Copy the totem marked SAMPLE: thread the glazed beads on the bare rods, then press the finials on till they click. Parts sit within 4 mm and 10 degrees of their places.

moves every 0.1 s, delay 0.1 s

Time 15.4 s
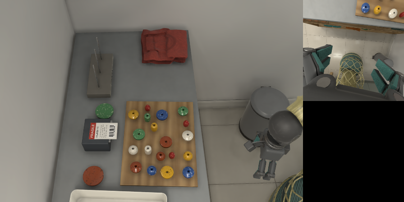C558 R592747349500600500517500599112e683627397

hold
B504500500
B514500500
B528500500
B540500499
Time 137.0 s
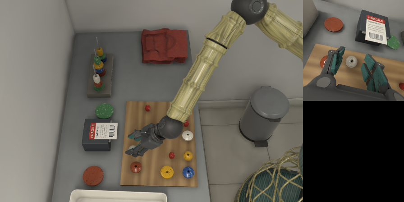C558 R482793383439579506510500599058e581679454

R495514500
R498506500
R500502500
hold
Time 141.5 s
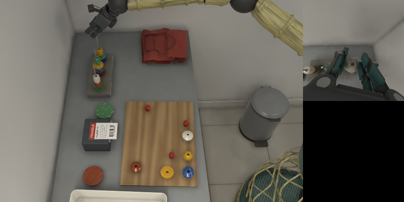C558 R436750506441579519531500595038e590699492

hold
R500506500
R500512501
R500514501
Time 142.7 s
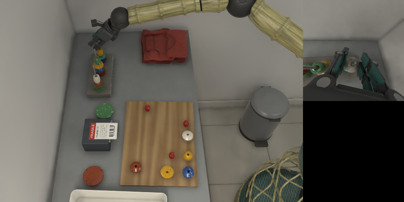C558 R436773506441579519531500595038e588708494

hold
hold
R500499499500500500512
hold
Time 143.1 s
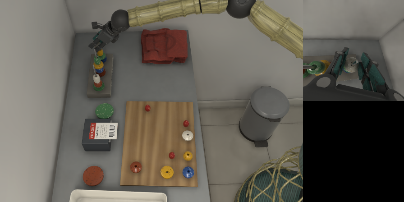C558 R436774506441579519531500595038e588708494

hold
hold
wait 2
R505497498
R512494496
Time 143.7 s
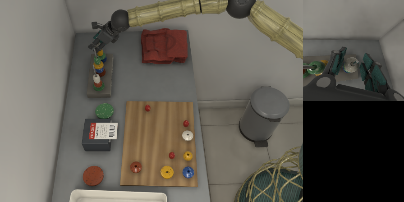C558 R436774506441579519531500595050e588708494

R524489489e520477515
R534486481e527469518
R539486472500499500500e528466516
R539489465500498499506e526467511
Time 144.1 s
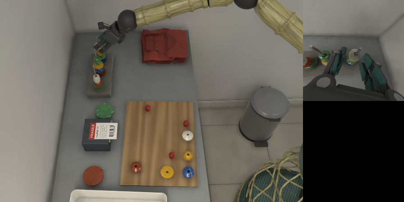C558 R448769500441578519531500595050e599694502

R537494460500498499500e522471506
R534497457500498499500e517475502
R532500455500497499500e513478499
R530501453499497499500e510480496
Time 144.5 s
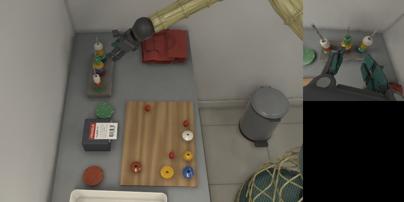C558 R463767482440578517528500596056e608682503

R530503453499497499500e508482494
R530504453500497499500e506484493
R529505453500496499500e504486492
R529506452500496499500e502487491
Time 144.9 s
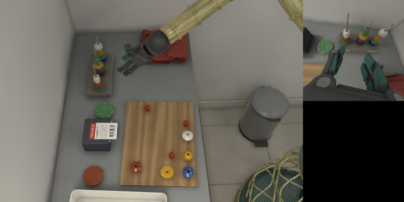C558 R476768462439578514523500597056e611675500

R529506453500497499500e501488490
R529507453499497499500e499489489
R529507454499496499500e498490489
R529507454500496499500e497491488
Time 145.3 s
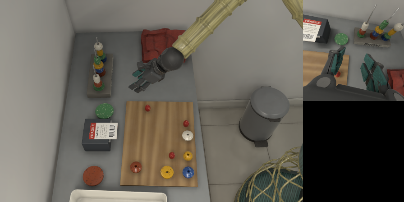C558 R489771442439578511518500598056e611670495

R529509454500496499500e495493486
R529510453500496499500e493493485
R529509454500496500500e492494484
R529509455500496500500e491494482
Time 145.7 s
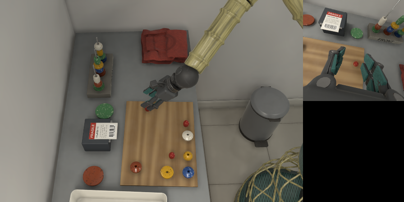C558 R500774424439579508513500599056e609667490

R529509455499497499500e490496481
R529508454499497499500e489496479
R529509454500496500500e487497477
R529509454500496500500e486498475
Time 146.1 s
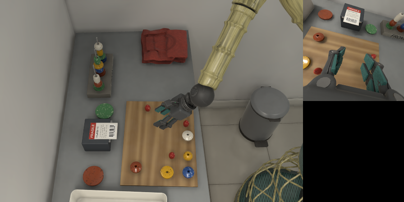C558 R512778404438579505508500600056e604665482

R529509454500497499500e486498473
R528509455500497499500
R528509456500497500500
R526508459500498500500
